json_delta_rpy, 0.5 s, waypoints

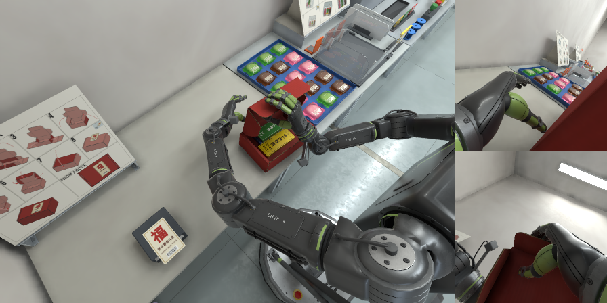R 491 34 1004, 89 47 0, -1 2 100, 73, tips 15 3 125, 21 91 126, 4 91 125, -12 91 122, -28 96 106. L 607 5 861, -17 -86 -49, -92 32 -24, 96, tips 15 12 123, 21 -104 125, 4 -106 125, -13 -107 121, -28 -104 102. Base. Camera 181 429 1597, 39 -29 -87, -60 -80 0

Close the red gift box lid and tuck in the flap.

{"right": {"position": {"x": -11.9, "y": -6.5, "z": -4.3}, "rotation": {"roll": 0.1, "pitch": 0.0, "yaw": 0.1}, "thumb": {"thumb_x": 0.1, "thumb_y": 0.1, "thumb_z": 0.0}, "index": {"index_x": 0.2, "index_y": 0.4, "index_z": -0.3}, "middle": {"middle_x": 0.1, "middle_y": -0.1, "middle_z": 0.1}, "ring": {"ring_x": -0.1, "ring_y": -0.3, "ring_z": -0.6}, "little": {"little_x": 0.2, "little_y": -5.1, "little_z": 2.0}}, "left": {"position": {"x": -0.6, "y": 0.2, "z": 0.1}, "thumb": {"thumb_x": 0.8, "thumb_y": 4.8, "thumb_z": -1.9}, "index": {"index_x": 0.0, "index_y": -1.6, "index_z": -0.2}, "middle": {"middle_x": 0.0, "middle_y": -0.2, "middle_z": 0.0}, "ring": {"ring_x": 0.0, "ring_y": 0.6, "ring_z": 0.1}, "little": {"little_x": 0.5, "little_y": 0.5, "little_z": 0.2}}, "base": {"forward": 0.2, "left": 0.0, "turn_left": 0.0}}
